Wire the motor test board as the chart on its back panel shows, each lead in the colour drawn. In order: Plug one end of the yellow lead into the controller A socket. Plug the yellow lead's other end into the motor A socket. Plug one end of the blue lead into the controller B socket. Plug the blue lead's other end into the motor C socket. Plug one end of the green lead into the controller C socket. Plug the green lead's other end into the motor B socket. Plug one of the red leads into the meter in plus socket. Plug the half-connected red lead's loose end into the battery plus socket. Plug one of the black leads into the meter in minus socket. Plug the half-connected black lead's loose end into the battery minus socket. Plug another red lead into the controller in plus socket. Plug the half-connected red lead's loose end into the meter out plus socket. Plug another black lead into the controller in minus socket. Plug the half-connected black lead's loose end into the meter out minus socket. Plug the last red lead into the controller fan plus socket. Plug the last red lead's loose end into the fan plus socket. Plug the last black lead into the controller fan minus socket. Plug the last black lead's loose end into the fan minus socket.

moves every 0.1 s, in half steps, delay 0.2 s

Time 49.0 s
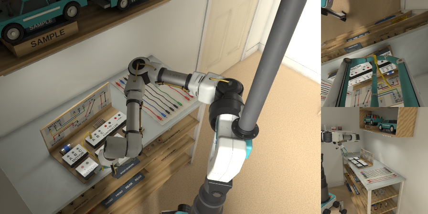C547 R445791433471592525405470502006t500492699i510507700m493504699e492706501

R381490563498474498500
R381500567498476500500e513494523
R381506567496476500500e511498518
R383510565496476500500e506502508
R391518562498478500500t500509497i484491493m512495495e502512500
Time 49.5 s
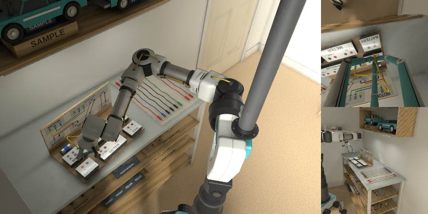C547 R420789446469594517405472484006t500492699i510507699m493504699e495703507

R414534551498482500500t500510497i483490493m513495495e496522492
R440552538t500512496i481489492m515494494e496532490
R465558525500494502500e498534492
R481554515t500507498i487492495m510496497
R492532506
